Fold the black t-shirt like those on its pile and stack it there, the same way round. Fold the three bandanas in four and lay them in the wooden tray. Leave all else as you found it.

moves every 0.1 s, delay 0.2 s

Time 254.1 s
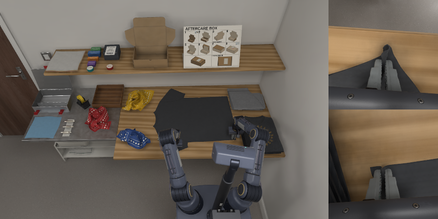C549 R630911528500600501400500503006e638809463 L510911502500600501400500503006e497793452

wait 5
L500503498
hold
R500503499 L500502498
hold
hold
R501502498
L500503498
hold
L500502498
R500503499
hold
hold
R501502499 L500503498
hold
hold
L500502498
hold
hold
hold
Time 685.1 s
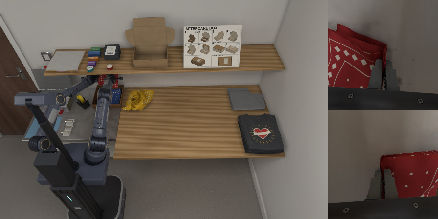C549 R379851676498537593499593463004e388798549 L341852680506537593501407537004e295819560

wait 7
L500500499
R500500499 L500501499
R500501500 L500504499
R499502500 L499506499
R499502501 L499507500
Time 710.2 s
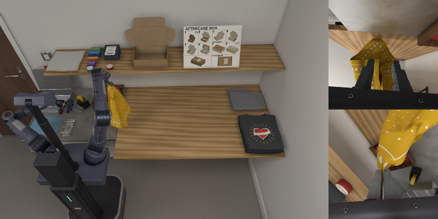C549 R390793577501584555450548428003e405765470 L321870579586550498503500600030e210834532

R491483500502500500500
R494489500 L499500499500500499500
R498494499
hold
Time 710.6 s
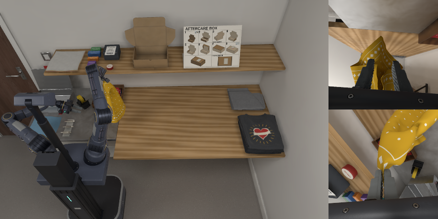C549 R385784577501582557450550429003e406765474 L321870579588547498503500600030e208837531

R500499499501500500500 L501499499
hold
hold
hold
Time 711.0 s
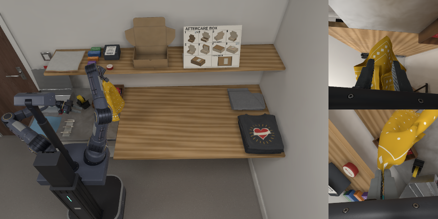C549 R384783577501582557450550430003e406765474 L321870578588547498503500600030e208837530

hold
hold
R502500499
hold
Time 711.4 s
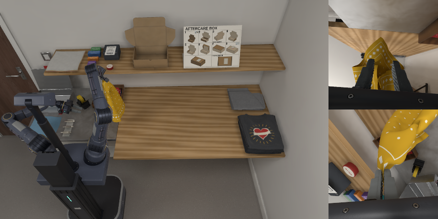C549 R384783577501582558450550430003e406765474 L321870578588547498503500600030e208837531

hold
hold
R500499498
B496500500
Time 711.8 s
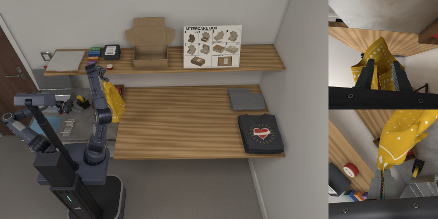C549 R385783577501582557450550430003e406765474 L321870578588547498503500600030e208837531

L501499499 B484500500
L501499498 B468499501
B455499501
B451499501
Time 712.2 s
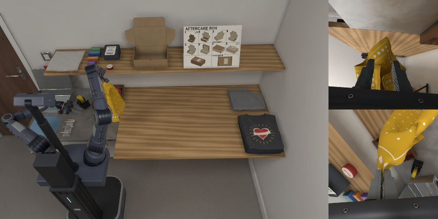C549 R384784574501582557450550429003e406765471 L321871575588547497503500600030e208837528

B455499501
B465499501
B483500500
hold
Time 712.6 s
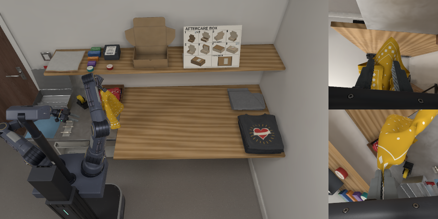C549 R384783552501582558450550430003e406765452 L320870554588547498502500600030e208837508

hold
hold
hold
hold
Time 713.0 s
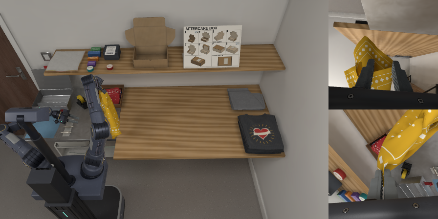C549 R384784551501582557450550429003e406765448 L320871553588547498502500600030e208837504

hold
hold
hold
hold
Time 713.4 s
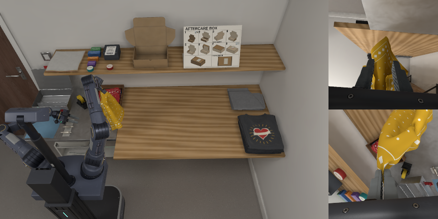C549 R384783551501582558450550429003e406765448 L320870552588547498502500600030e208837504

hold
hold
hold
hold
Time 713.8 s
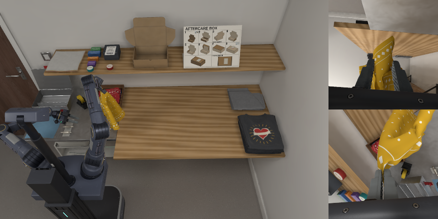C549 R384783551501582557450550429003e406765448 L320870552588547498502500600030e208837504

hold
hold
hold
hold
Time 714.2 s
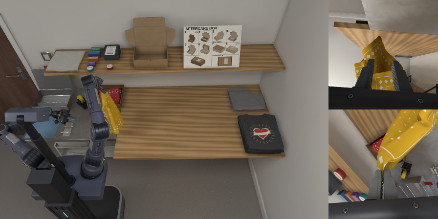C549 R384783551501582558450550429003e406765448 L320870552588547498502500600030e208837504

hold
hold
hold
hold
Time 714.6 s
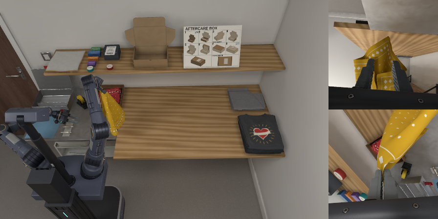C549 R384783551501582558450550429003e406765448 L320870552588547498502500600030e208837504

hold
hold
hold
hold
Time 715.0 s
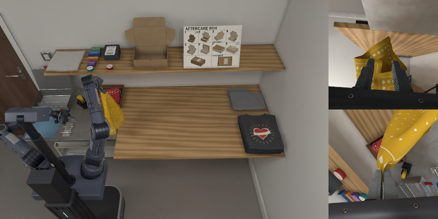C549 R384783551501582558450550429003e406765448 L320870552588547498502500600030e208837504

hold
hold
hold
hold
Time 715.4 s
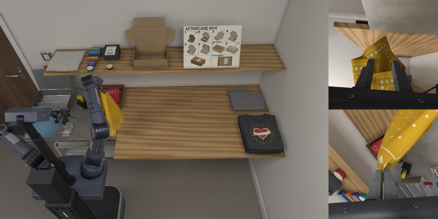C549 R384783551501582558450550429003e406765448 L320870552588547498502500600030e208837504

hold
hold
hold
hold
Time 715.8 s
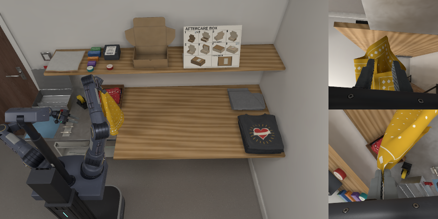C549 R384783551501582558450550429003e406765448 L320870552588547498502500600030e208837504

hold
hold
hold
hold
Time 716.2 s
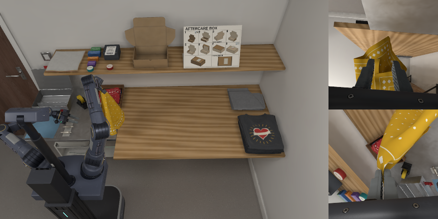C549 R384783551501582558450550429003e406765448 L320870552588547498502500600030e208837504

hold
hold
hold
hold
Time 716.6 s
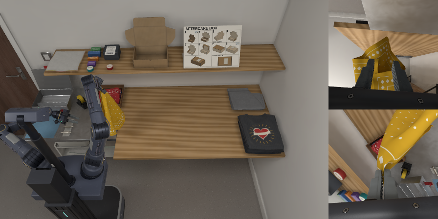C549 R384783551501582558450550429003e406765448 L320870552588547498502500600030e208837504

hold
hold
hold
hold
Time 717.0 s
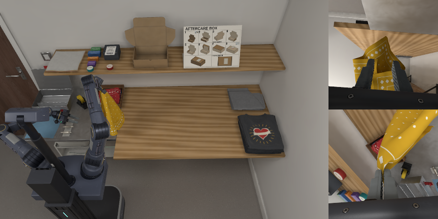C549 R384783551501582558450550429003e406765448 L320870552588547498502500600030e208837504

hold
hold
hold
hold
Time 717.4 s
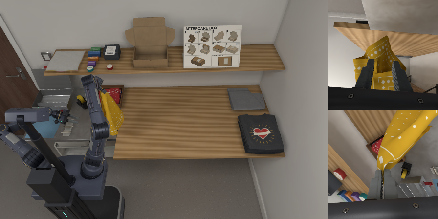C549 R384783551501582558450550429003e406765448 L320870552588547498502500600030e208837504

hold
hold
hold
hold
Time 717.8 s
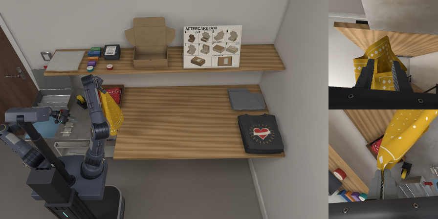C549 R384783551501582558450550429003e406765448 L320870552588547498502500600030e208837504

hold
hold
hold
hold
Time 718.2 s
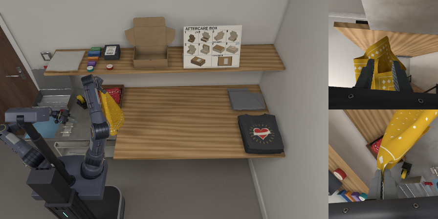C549 R384783551501582558450550429003e406765448 L320870552588547498502500600030e208837504

hold
hold
hold
hold
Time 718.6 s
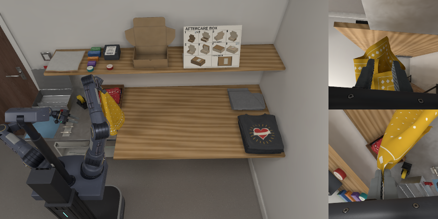C549 R384783551501582558450550429003e406765448 L320870552588547498502500600030e208837504

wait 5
R501500499500501500500 L502499499500499500500
R501500500500503500500 L504497499500498499500
R501499501500504500500 L507496499501498498500
R501499502501505500500 L509494500501497498500
R501499503501507500500 L511493500501495497500
R501499503500509500500 L513492500501494497500
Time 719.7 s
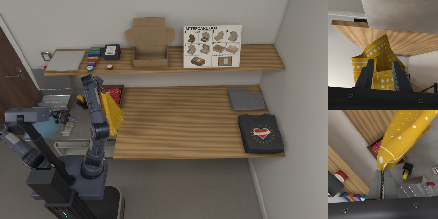C549 R384783551503582557448550431003e406765449 L322870552589546500500499600030e208837504

R501499503500509500500 L513493500501494497500
R502500504500509500500 L514492500501495497500
R502499504501509500500 L515492499501495496500
R502499503501509500500 L514492499500494496497
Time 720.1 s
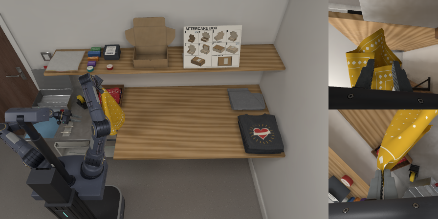C549 R385783553509582557440550438003e406765452 L327867553590542507492499600030e209835505

R501500503500509500500 L514492499501494497500
R501500503500510500500 L514492500501494497500
R502499504500510500500 L514492500501494496500
R502499503500509499500 L513492500501494496500
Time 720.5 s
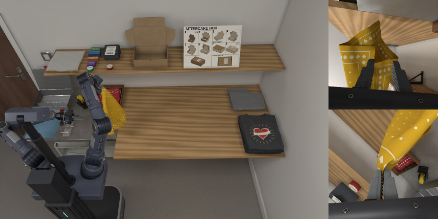C549 R385783555517582555432550446003e406765457 L333864553591537515484498599030e211831507

R502500503500509499500 L514491499501494497500
R501499504501509500500 L514492500501494497500
R502499504500509500500 L514492500501495497500
R501499503500509500500 L514492500501495496500
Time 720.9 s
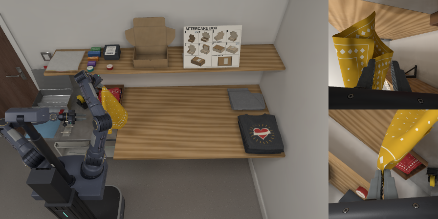C549 R386783557524582552426550455003e406765463 L338861553592533523477498597027e215825509

R501500503500509500500 L514492499501494496500
R502500503500509500500 L514492499501494497500
R502499503500509500500 L514492500501494497500
R501499504501509500500 L514492500501494497500
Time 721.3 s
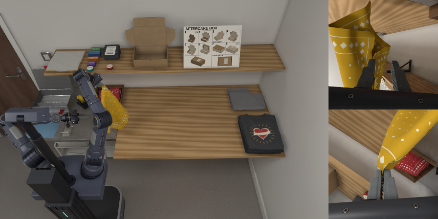C549 R386783559531582548420550466003e405766468 L345858553591527532467499595027e221818512

R501499503501508500500 L513493499500495497500
R501500502500507500500 L510494499500496497500
R501499501500505500500 L507496499501497498500
R500499501500503500500 L505497499501498499500
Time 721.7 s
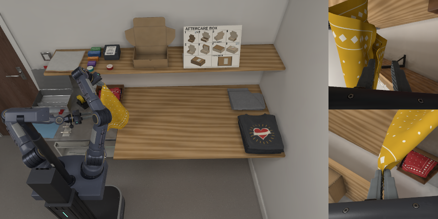C549 R387783561537582544417550477003e403767474 L351854554589523539460500592027e229809515

L503498499
R500499499500501500500
hold
hold
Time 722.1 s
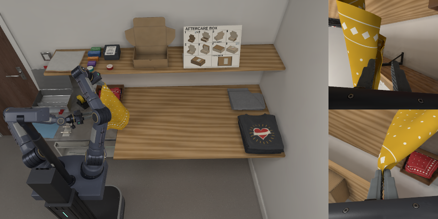C549 R387783562539582542416550481003e402767476 L353853554588521542457500590027e232807516

hold
hold
hold
hold
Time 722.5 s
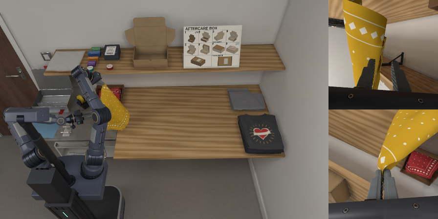C549 R387783562539582542416550481003e402767476 L353853554588521542457500590027e232807516

hold
hold
hold
hold
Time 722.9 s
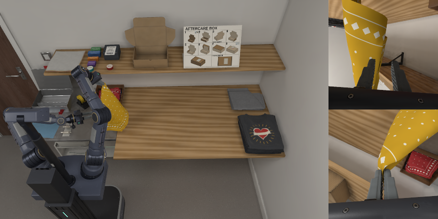C549 R387783562539582542416550481003e402767476 L353853554588521542457500590027e232807516

hold
hold
hold
hold
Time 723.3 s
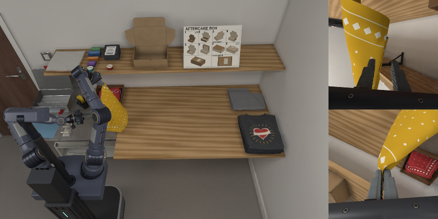C549 R387783562539582542416550481003e402767476 L353853554588521542457500590027e232807516

hold
hold
hold
hold
hold
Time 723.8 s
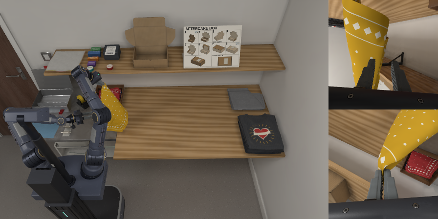C549 R387783562539582542416550481003e402767476 L353853554588521542457500590027e232807516

hold
L500499501500501500500
L500499503500503500500
L501500506500506500500
L500500509500509500500
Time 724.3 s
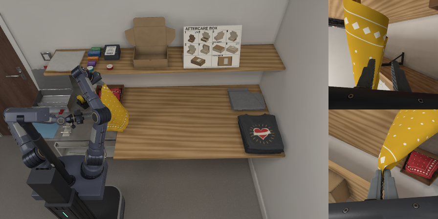C549 R387783562539582542416550481003e402767476 L353853554589521541458500591027e232807516

L500500512500511500500
L500500514500512500500
L500500514500512500500
L500500514500512500500
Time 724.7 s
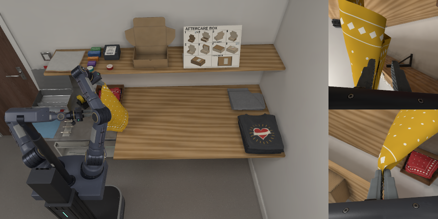C549 R387783562539582542416550481003e402767476 L354853559593521529471500596027e227821519

L500500515500513500500
L500500514500513500500
L501500513500513499500
L501500513500513499500
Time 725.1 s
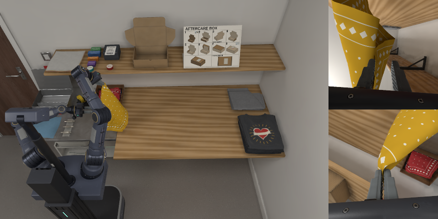C549 R387783562539582542416550481003e402767476 L354854566597521511489500599027e226843523

L501500512500511500500
L501499509500509500500
L501499506500507500500
L501500504500505500500
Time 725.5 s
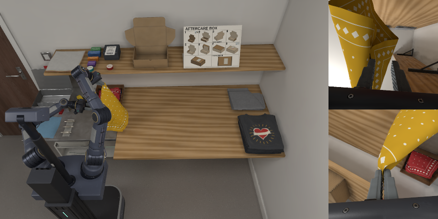C549 R387783562539582542416550481003e402767476 L354854571598521494506500600027e234853527

hold
L500499500
hold
hold
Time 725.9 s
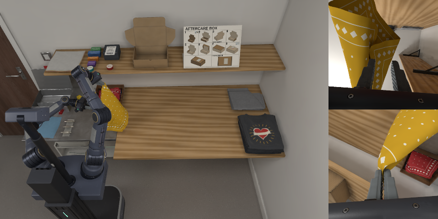C549 R387783562539582542416550481003e402767476 L354854573597520488513500599027e239854530

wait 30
R500499498500499501500
R500499498500497501500
R501499498501495502500
R500499499501493503500
R500498499500491504500
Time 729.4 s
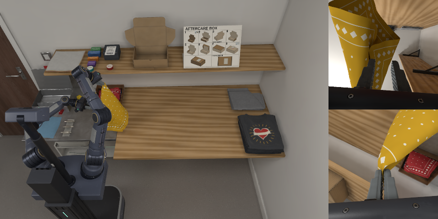C549 R387783562537582543416549478003e403767475 L354854573597520488512500599027e239854530

R500498498499490505500
R500498498500490506500
R500497498500489505500
R500497498500489505500
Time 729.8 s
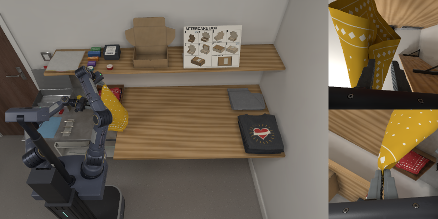C549 R387783562526584547416544467003e405767471 L354854573597520488512500599027e239854530

R500498498500489505500
R500498498500489505500
R500498498499489505500
R500497498499489505500
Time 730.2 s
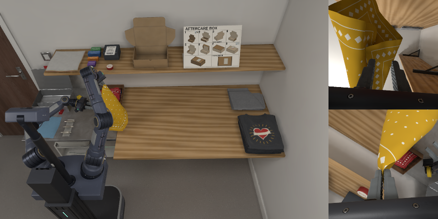C549 R387782561512586550420538454003e407766467 L354854573597520488512500599027e239854530

R500497499500490505500
R500498498500490505500
R500498498500489505500
R500498498500489505500
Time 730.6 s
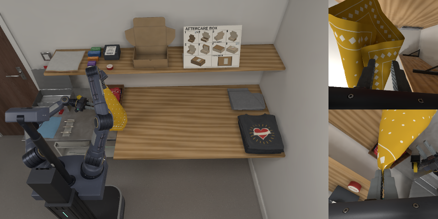C549 R388781561497586550426532441003e408766464 L354854573597520488512500599027e239854530

R500498498500489505500
R500498498500489505500
R500497498499489505500
R500498499499489505500
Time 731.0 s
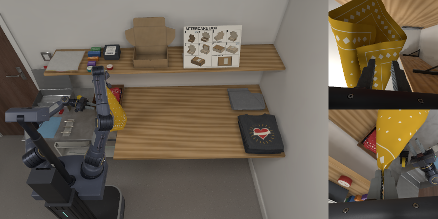C549 R388781561483586549434527430003e408766463 L354854573597520488512500599027e239854530

R500498499500489505500
R500498498500489505500
R500498497500489505500
R500498498500489505500
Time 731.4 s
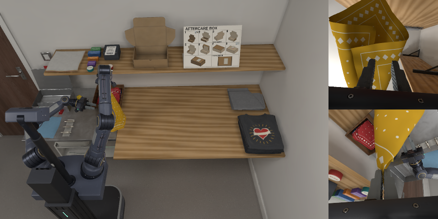C549 R388780561469584544445522420003e410767465 L354854573597520488512500599027e239854530

R500498499499489505500
R499498498499489505500
R499498498500489505500
R500498498500489505500
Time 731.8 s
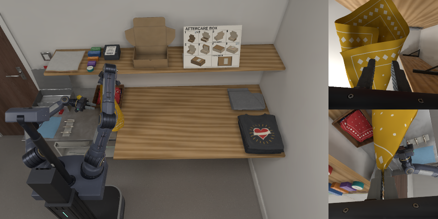C549 R388780561456582538457518412003e411769469 L354854573597521488512500599027e239854530

R500498498500490505500e509509516
R500498498499491504500
R500499498500492504500
R498499498500493503500
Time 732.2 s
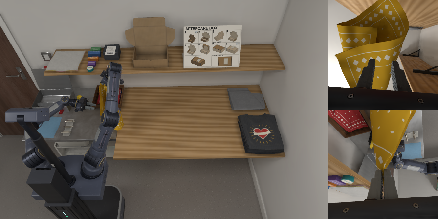C549 R388779560445578530470515406003e414771474 L354854573597521488512500599027e239854530

R499499498500496502500
hold
R500499499500499500500
hold
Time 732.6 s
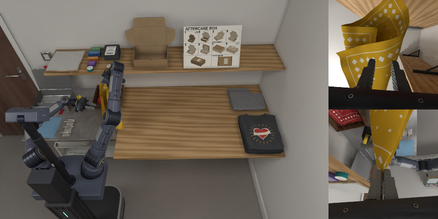C549 R388779560440576525477514404003e416774478 L354854573597521488512500599027e239854530

hold
hold
hold
R498499498
